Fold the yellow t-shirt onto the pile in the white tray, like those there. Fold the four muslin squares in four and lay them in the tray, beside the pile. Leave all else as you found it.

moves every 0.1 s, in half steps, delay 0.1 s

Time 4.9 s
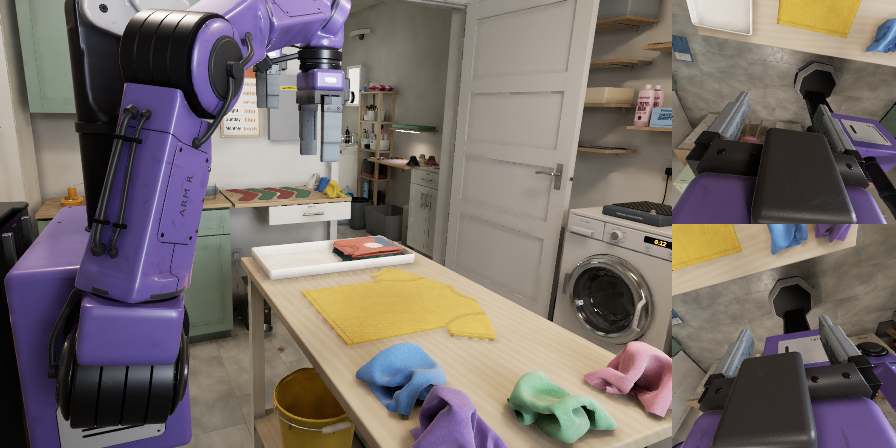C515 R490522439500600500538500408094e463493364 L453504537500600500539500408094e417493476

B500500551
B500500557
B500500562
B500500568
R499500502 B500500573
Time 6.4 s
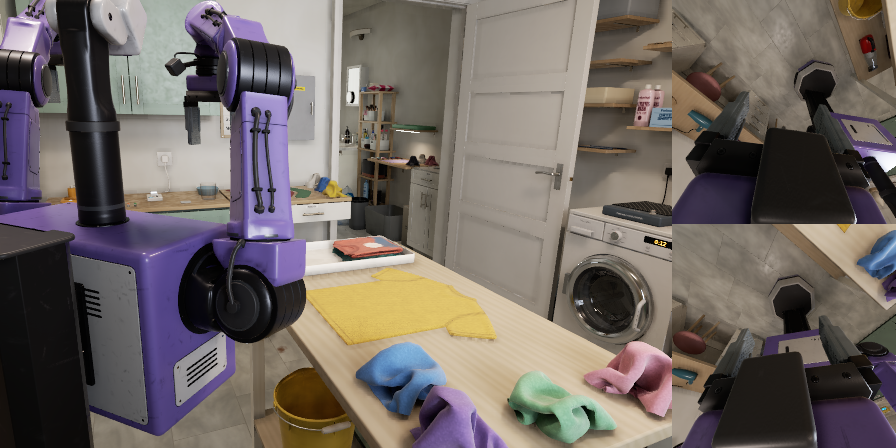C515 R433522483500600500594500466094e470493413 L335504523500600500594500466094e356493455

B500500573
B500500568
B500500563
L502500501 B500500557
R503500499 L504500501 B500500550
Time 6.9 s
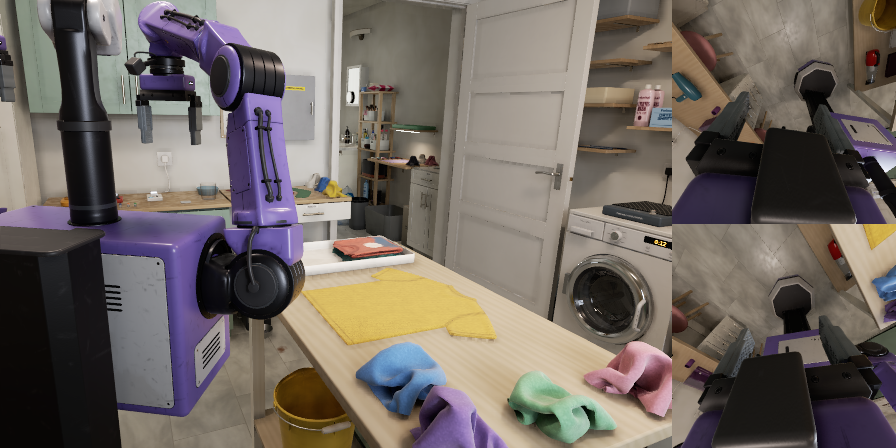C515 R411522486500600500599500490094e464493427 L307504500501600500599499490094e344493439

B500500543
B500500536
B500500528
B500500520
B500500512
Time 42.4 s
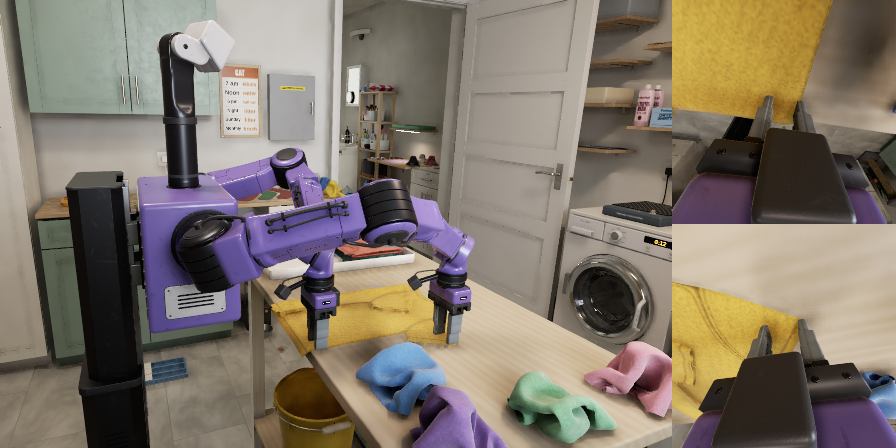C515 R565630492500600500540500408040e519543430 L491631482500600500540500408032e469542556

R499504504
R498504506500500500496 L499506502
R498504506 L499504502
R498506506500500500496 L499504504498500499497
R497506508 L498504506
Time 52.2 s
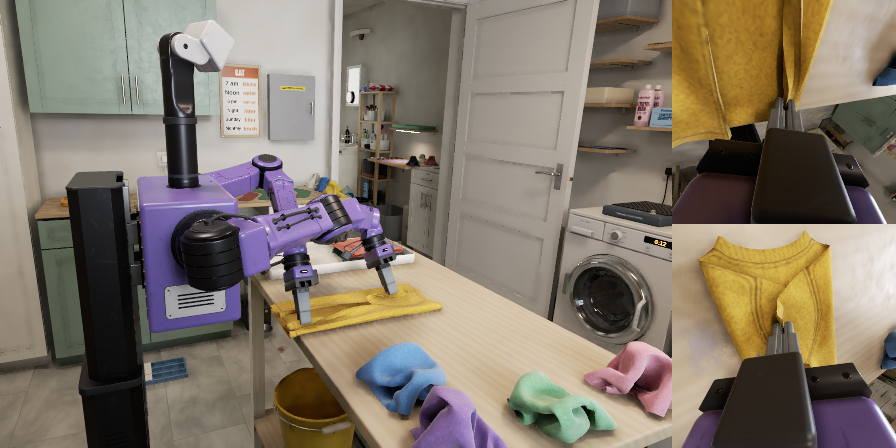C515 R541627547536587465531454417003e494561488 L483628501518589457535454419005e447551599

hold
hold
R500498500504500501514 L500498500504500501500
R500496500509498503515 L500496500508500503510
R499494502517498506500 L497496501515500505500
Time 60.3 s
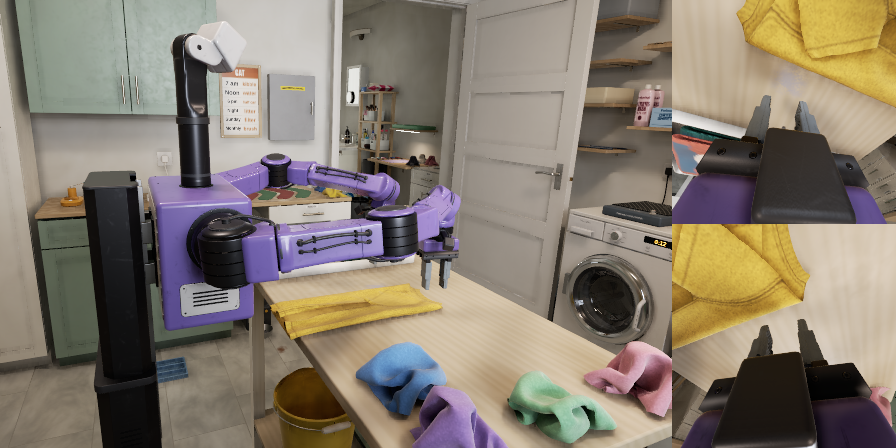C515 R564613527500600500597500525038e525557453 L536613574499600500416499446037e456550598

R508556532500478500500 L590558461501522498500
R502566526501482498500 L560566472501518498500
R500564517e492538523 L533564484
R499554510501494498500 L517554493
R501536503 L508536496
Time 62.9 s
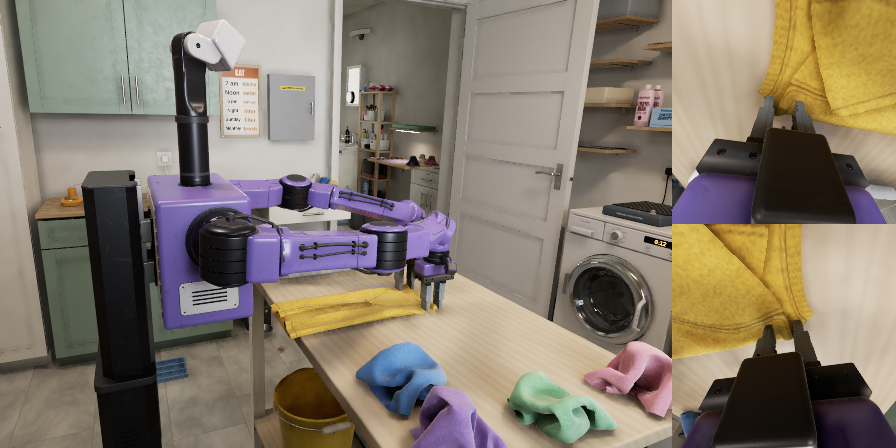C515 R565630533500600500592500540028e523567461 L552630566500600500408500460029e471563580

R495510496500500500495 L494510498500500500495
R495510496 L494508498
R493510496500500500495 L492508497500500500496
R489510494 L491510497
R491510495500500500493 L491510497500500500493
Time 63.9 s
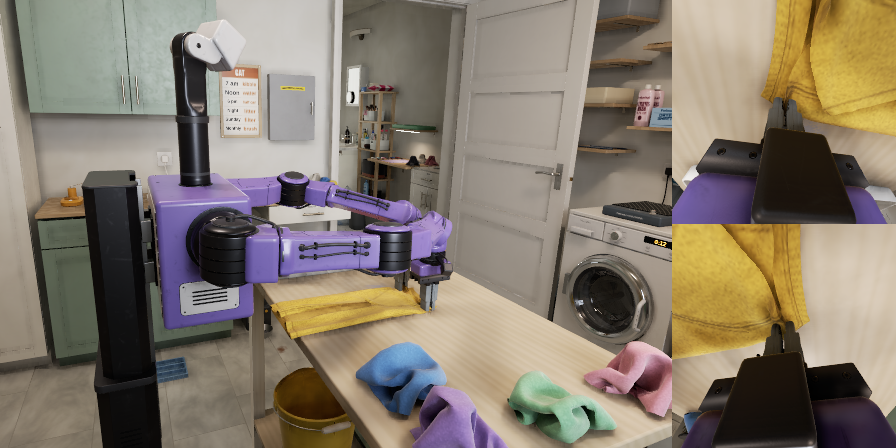C515 R562630532500600501592500540007e524566457 L549630565501600500408501460007e469561584

hold
L499508502
hold
L499510502
hold
R500508500
L500508500
hold
R500510500 L500510500
hold
hold
hold
L499508502
hold
L499510502
hold
hold
R500508500
hold
R500510500
hold
hold
hold
hold
hold
hold
hold
hold
hold
hold
hold
hold
hold
L500512500
hold
L500510500
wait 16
R497494497498500499500 L496494501
R494478494499500497500 L492478499
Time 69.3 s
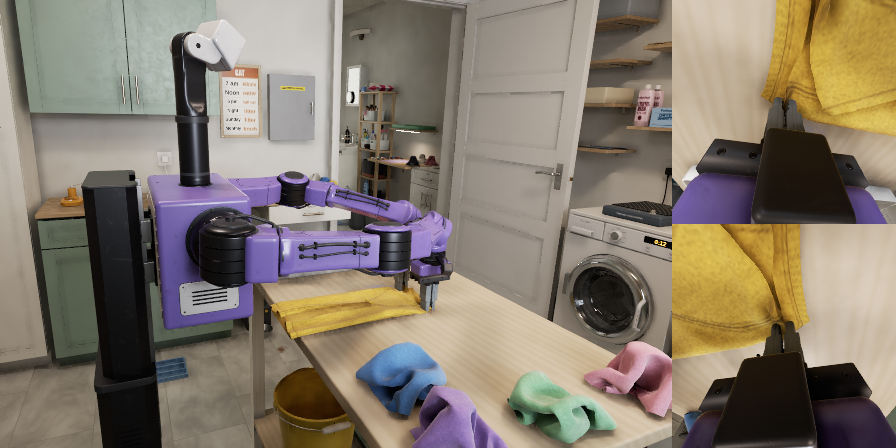C515 R562630532500600500592500540007e524566457 L549630565501600500408501460007e469561584

R486458491501500496500 L484456497503502499500
R477440488503502492500e513466456 L475438492504502495500e477460530
R466430482503502491495e514462448 L463430485505500491500e467452540
R457430479503500491500 L456430481505500491500e460454543
R452432479505500491500 L452434479503500491500
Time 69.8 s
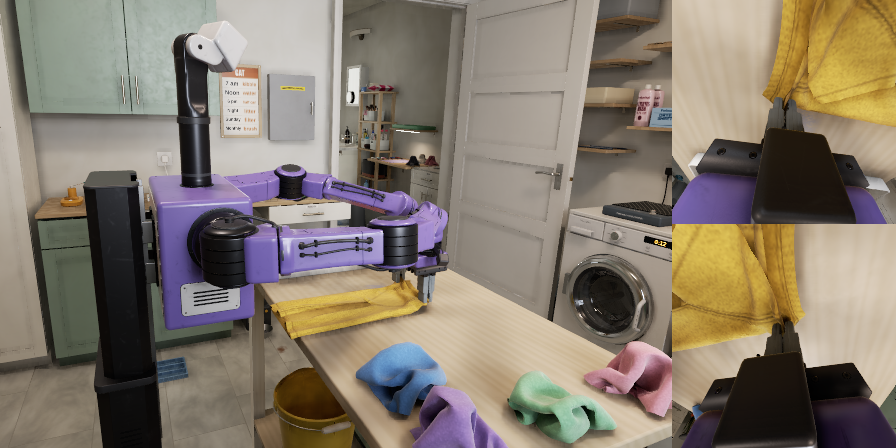C515 R558621529505600502592495540003e526559449 L545621563504600502408504460007e464553590

R448436478505500491500 L448436478503500491500
R446438477505500491500 L446438477503500491500
R445440477503500491500 L445440477505500491500
R443442476503500491500e497464453 L443442476505500491500
R441446474504500489500 L441444475506500489500
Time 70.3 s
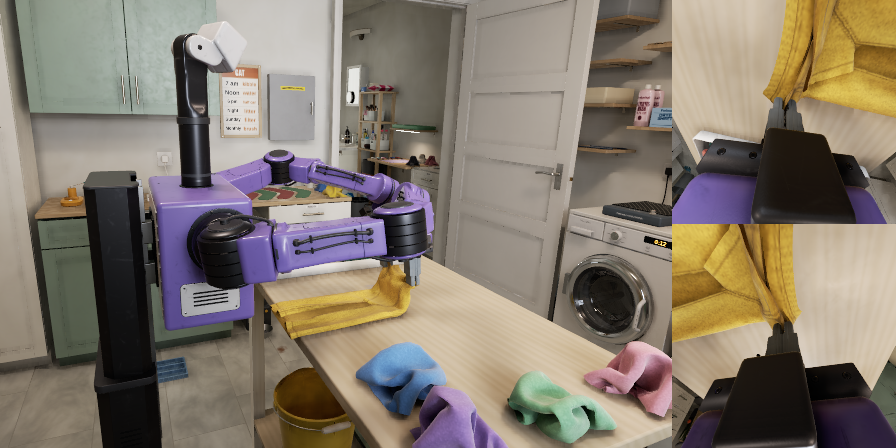C515 R548608525512599505591487540003e526550439 L535608559511599505409512461007e455544597

R441448474505500487500 L441446474506500487500e456466525
R440448473505500485500 L440448473507500486500
R438450472505500485500 L438452472507500486500
R436454472506500487500 L437454474506500487500
R441460474506500489500e490472467 L441460475504500489500
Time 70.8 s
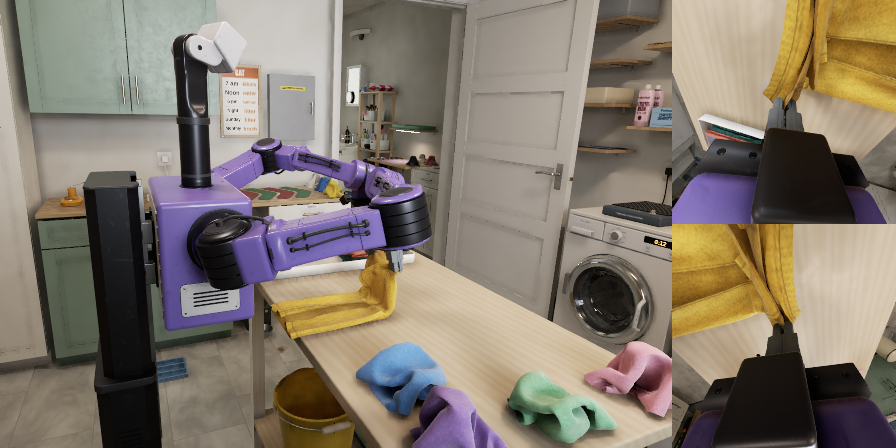C515 R537599520521597509589478539003e525545432 L524599554520598509410522461007e447538601

R448466478503500491500e491474471 L448466478503500491500
R458474481503500491500e492480480 L458474481503500492500
R468480487e494484487 L469480485504500495500
R480488491 L480488491503500497500
R491494497501500498500
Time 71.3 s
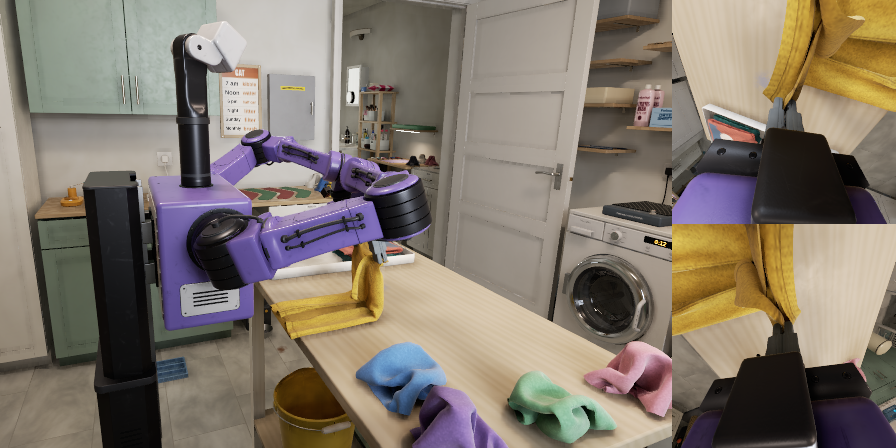C515 R527592516528595512587470538003e523539426 L514591550527596512412530462007e440532603

hold
hold
hold
hold
hold
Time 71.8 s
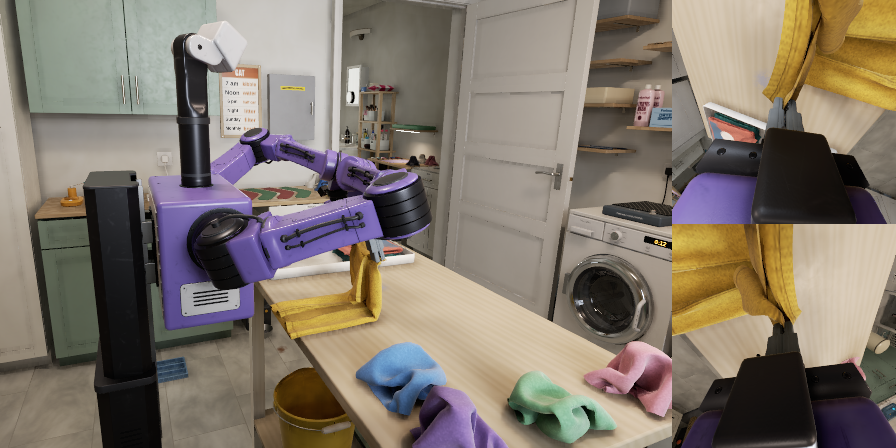C515 R526591516528595512587469538003e523539426 L513591550527595512412530462007e440531603

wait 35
L502498501
R504500501 L506498502 B498500500
R508500503 L508500503 B496500500
R509498503 L509500503 B495500500
R511498506 L511500506 B494500500
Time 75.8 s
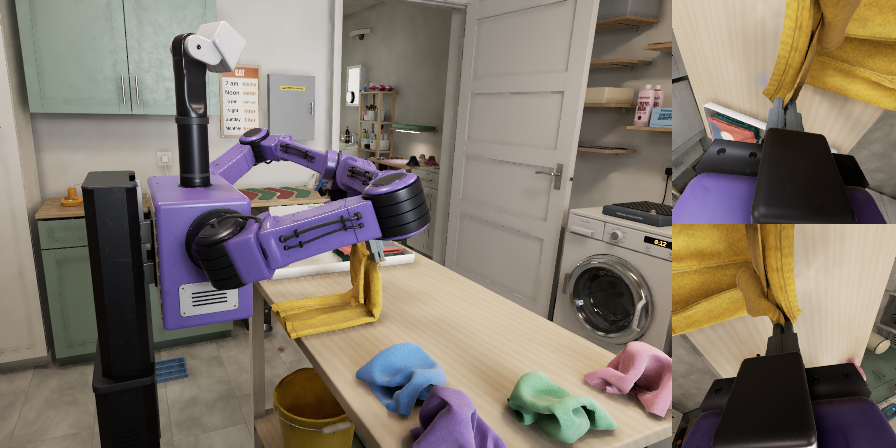C515 R526591515528595512587469538003e522539426 L513591550527595512412530462007e440531602

R516500508 L516500508 B493500500
R520500509 L520500509 B491500500
R522500510 L522498510e511512499 B490500500
R524498510 L524498510 B489500500
R526498511 L526498511 B488500500
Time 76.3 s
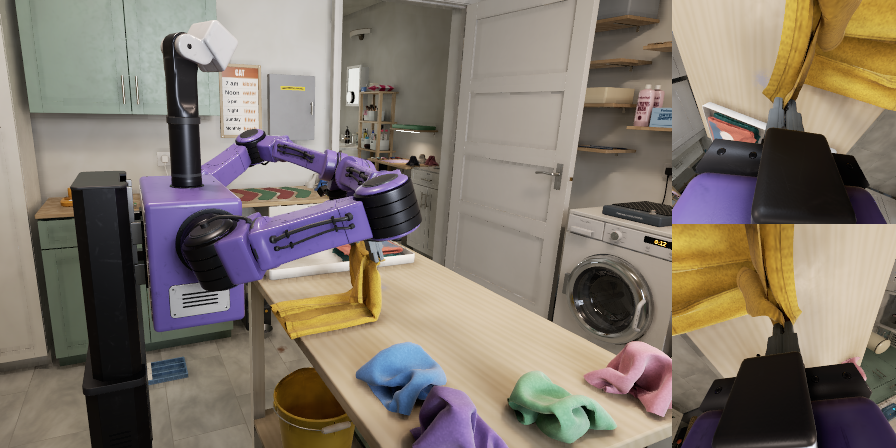C515 R525591515528595512587469538003e518540425 L512591549527595512412530462007e437533600

R530500512 L530500512 B487500499
R532500513 L531500515 B486500499
R535500514e504512512 L533500515 B485500500
R537500515e506514515 L535500516 B485500500
R537498517e505514516 L537498517 B484500500
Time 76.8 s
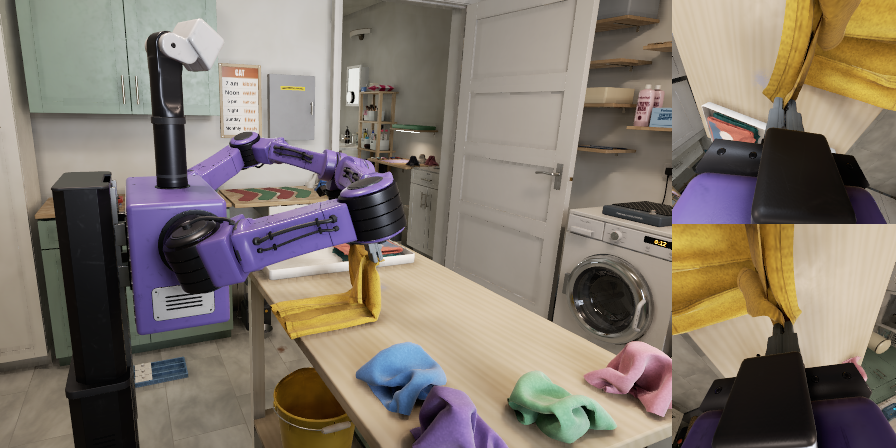C515 R525591515528595512587470538003e513541425 L512591549527595512412530462007e433534597

R538500517 L540498518 B484500500
R539500516 L539500516 B483500500
R541500516 L539500516 B483500500
R541500516 L540500518 B483500500
R540500518 L540498518 B483500500
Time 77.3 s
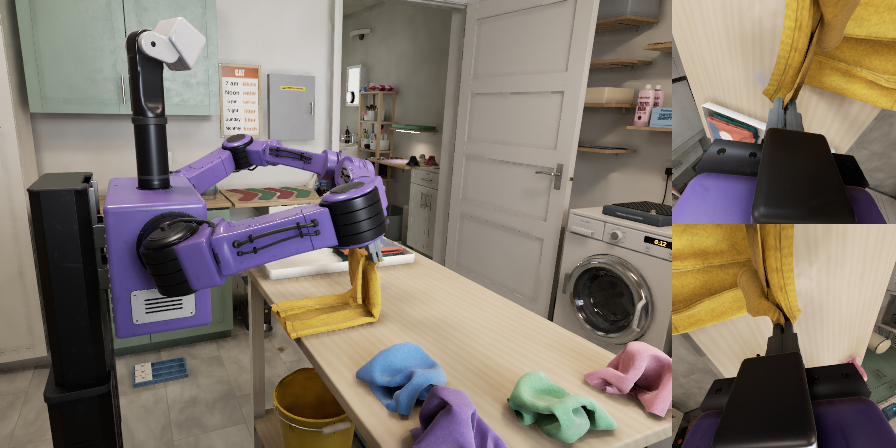C515 R525591515528595512587470538003e506543424 L512591549527595512412530462007e429535591

R540500518 L542500519e520514490 B483500500
R540500518 L540500518 B483500500
R541498516e503514522 L538500517 B483500500
R538500517 L538500517 B483500500
R539500516 L538500517 B484500500
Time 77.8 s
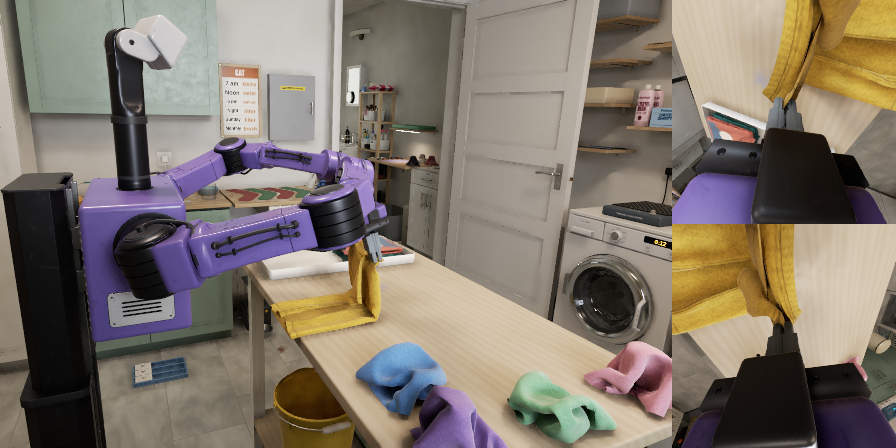C515 R525591515528595512587470538003e496545425 L512591549527595512412530462007e424538584

R537500517 L537498515 B485500500
R535500516 L535498516 B486500500
R533500514 L533500515 B486500500
R532500513 L531500515 B487500500
R530498512 L530500512 B488500500
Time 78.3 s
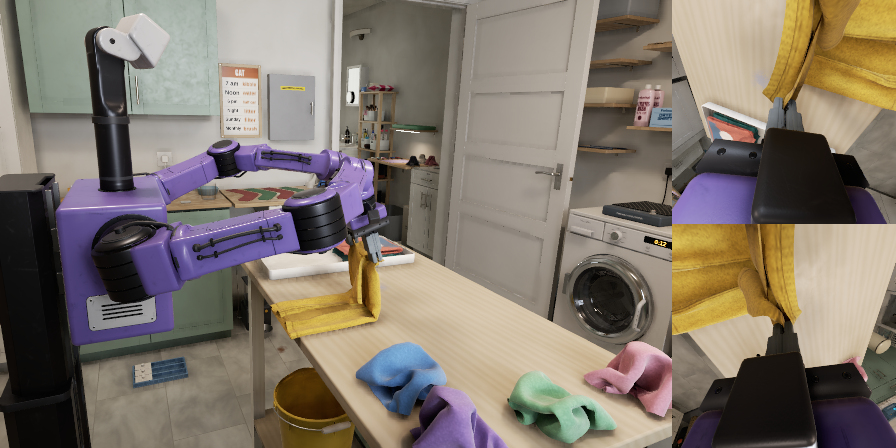C515 R525591515528595512587470538003e490546427 L512591549527595512412530462007e421539579

R528498512 L526500511 B489500500
R524500510 L524500510 B490500500
R522500510 L522500510 B492500500
R518500508 L518500508e511512493 B493500500
R516500508e500510513 L516500508 B494500500
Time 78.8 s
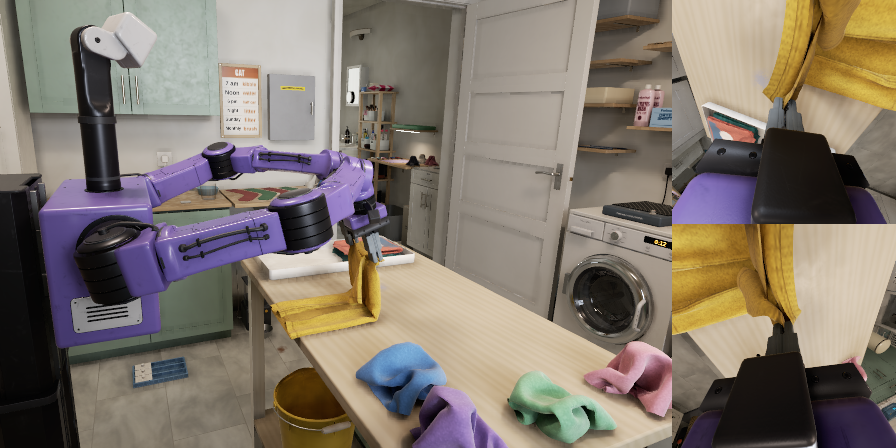C515 R525591515528595512587469538003e485546428 L512591549527595512412530462007e419540574

R513500505 L513500506 B495500500
R508500503
R506500502 L506500502 B499500500
hold
hold
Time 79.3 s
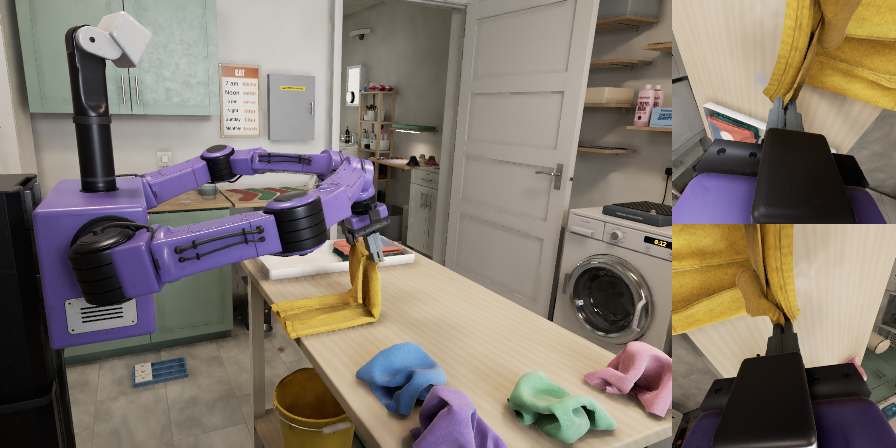C515 R525591515528595512587469538003e483548429 L513591549527595512412530462007e419542572

hold
hold
hold
R493500496501500496500 L491500495501500496500
R484502490503500492500 L478502490503500492500
R468506483506500489500 L462506483505500487500
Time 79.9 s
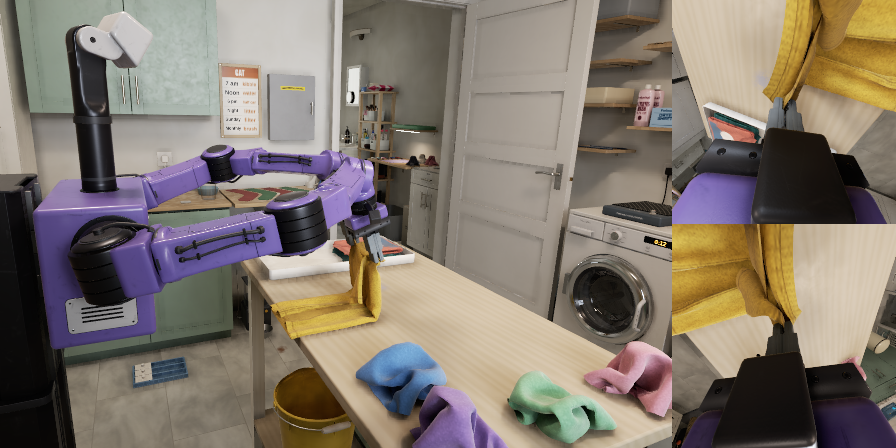C515 R525592515530595513587468538003e483548428 L512591549529595513413532463007e418542573

R455508476506500487500 L446508477505500485500
R446512473507500486500 L440514473508500484500
R441518474508500484500e504500444 L436518472508500484500e455492539
R441526474508500484500e502506450 L438526472508500484500e460498535
R443532476508500484500e502508456 L441530474505500485500
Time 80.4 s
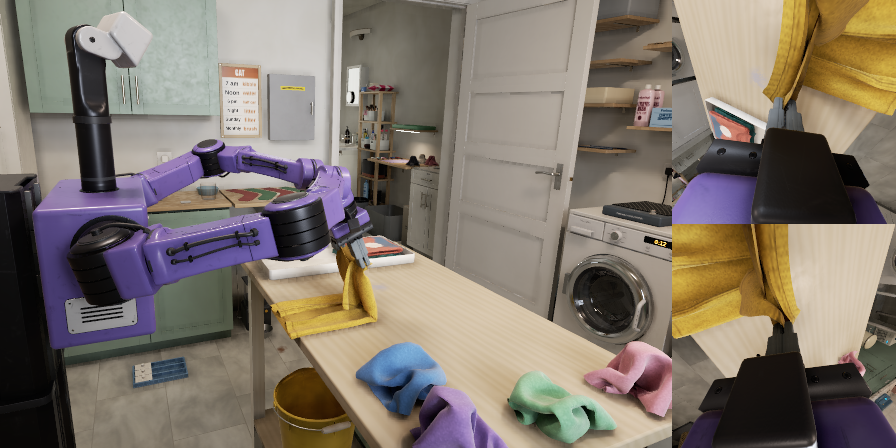C515 R515594510540590518583457536003e484547417 L500594544540590518417543464007e409539581

R445536477505500485500e501508460 L443536474505500485500
R445540477505500485500 L445540475505500485500
R447542476505500487500 L446542477506500487500
R447544476506500487500 L448544478506500487500
R448544478507500486500 L448546478506500487500
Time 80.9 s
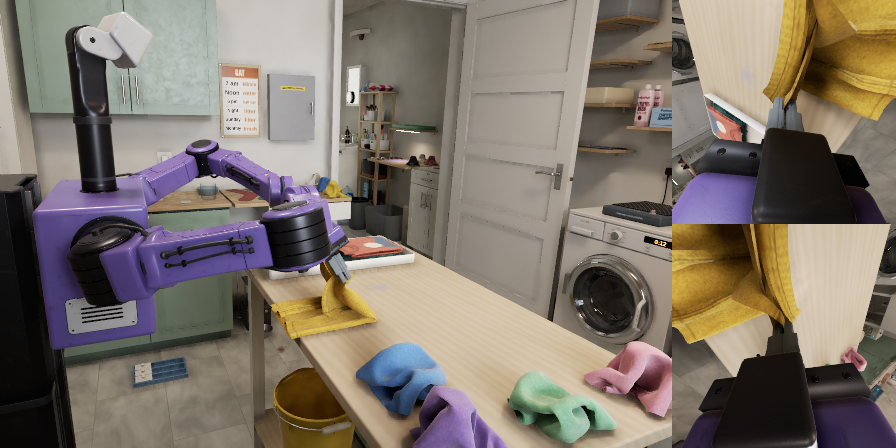C515 R505601506548585521578448534003e484548411 L491601540548585521422552466006e404540585

R448546478507500486500e502514482 L450546479507500486500
R450548479505500487500e503518491 L450546479505500487500e494516511
R450548479505500487500e503522497 L450548479505500487500
R452550479505500487500 L451550477504500489500
R452552479505500487500 L452552479506500489500
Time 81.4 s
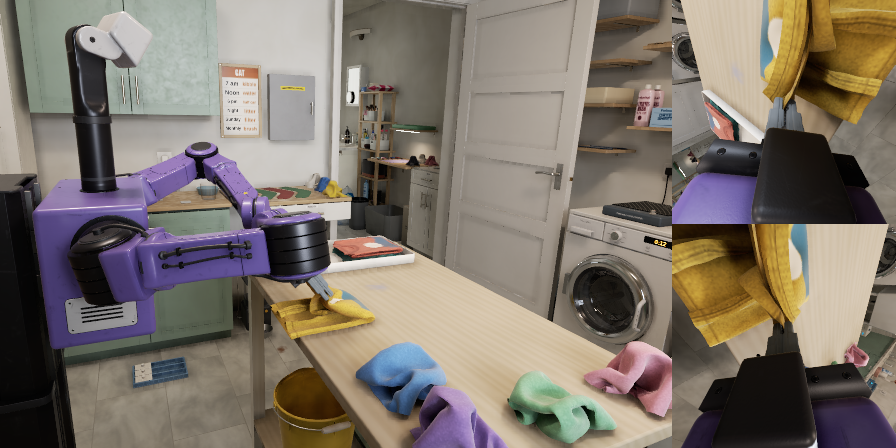C515 R494612501557579525572438531003e485552408 L480612535556579525428562468006e403542587

R453552477505500487500 L453552477506500487500
R455552478505500487500 L454552480506500487500
R458548481506500489500 L460548482505500487500
R465544486505500491500e504528512 L465542486503500491500
R472536488504500493500 L472536488503500492500e517526493
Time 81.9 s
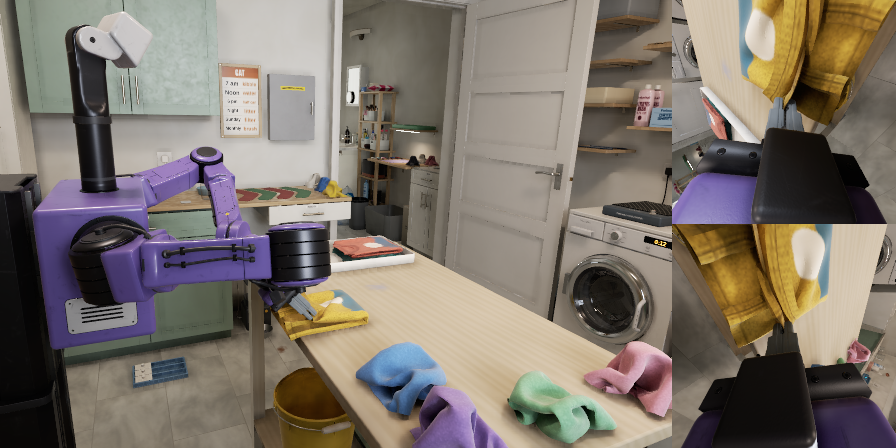C515 R486621497562573527567432529003e485555410 L472621531562573527433568471006e405545586

R480528491502500494500 L480528491504500495500
L489518494
R494508498 L494508498501500498500
hold
L498502499
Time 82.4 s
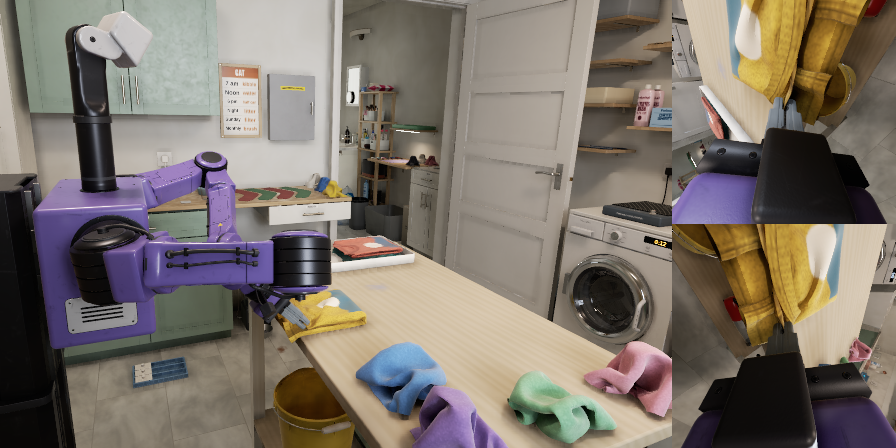C515 R483625496565571528565430528003e486558411 L468625530565571528435571472006e408549585

hold
hold
R499498497499500504514 L500500500498500506500
R499496497496500511516 L498498499495500513513
R497494497491500520500 L498494499490500522500
R498492499488500530513 L498492499488500530513
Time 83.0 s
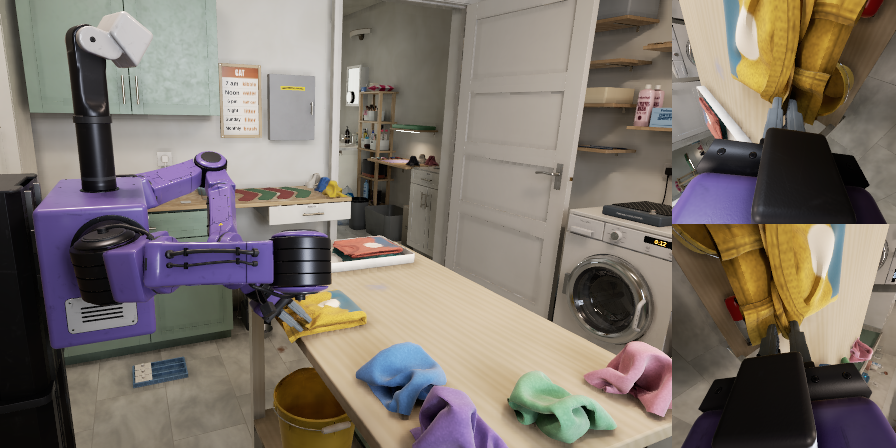C515 R483625496563572528566431529019e486558411 L468625530563573528433569471020e408548585

R499490502486500535500 L501490498485500533500
R501490503485500537513e498488489 L501492498483500537513e485490507
R502492505485500537500e499494496 L505492498483500537500e490494505
R504492508483500537513e499496502 L507492498483500537513e498496499
R505494510483500537500 L508494496483500537500e506498494
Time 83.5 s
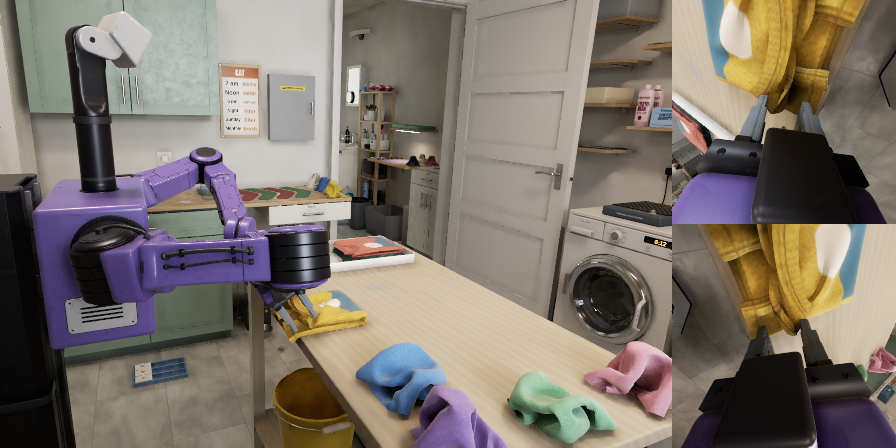C515 R483624496545587520580450535045e485555409 L468624530545587520420549465046e405545587

R504496512483500538500 L508494496483500537500
R504500512484500539500 L508500496483500537500
R502504511484500539500 L508504494483500537500
R501510511485500537500 L508510494483500537500
R499514508486500535503 L504514493483500537500e523522489
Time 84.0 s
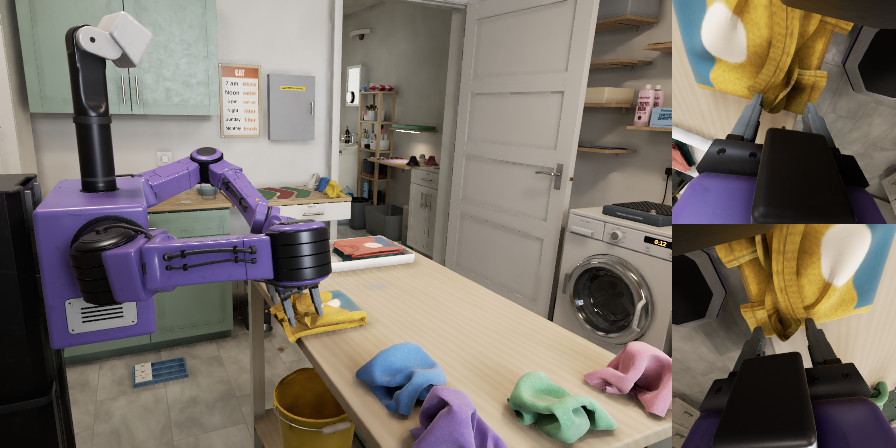C515 R484623498521597509589477539058e485554412 L470623529521597510411523461059e407545585

R491514501488500530500 L494514492485500531500
R480510495490500524500 L482512490490500524500
R467506486e501508498 L469508485
R456504481 L458504481497500508500
R451504477 L450502479
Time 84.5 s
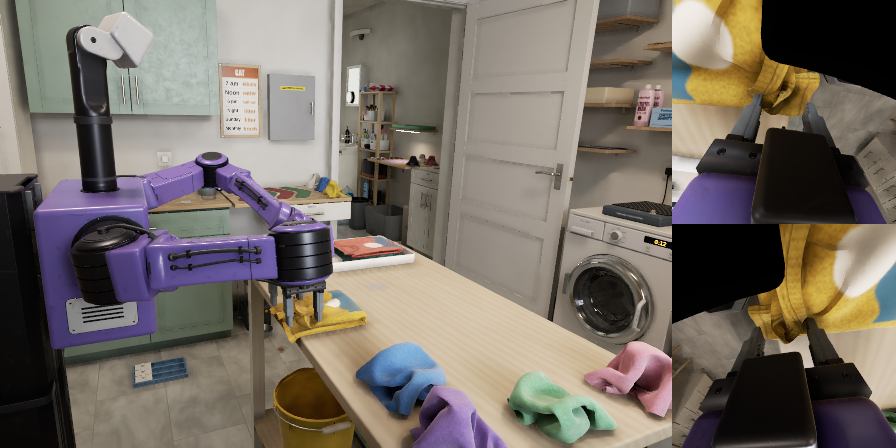C515 R481626498501600501592498540061e486556415 L468626527501600501408501460059e410548583

R446502477 L448502478
R446502477501500498500 L448502478501500498500
R448502478502500494500e500494483 L448502478502500494500
R449502476505500491500e500496483 L448502478504500489500e484492509
R451502477506500487500e499496485 L450502479505500487500e487492506
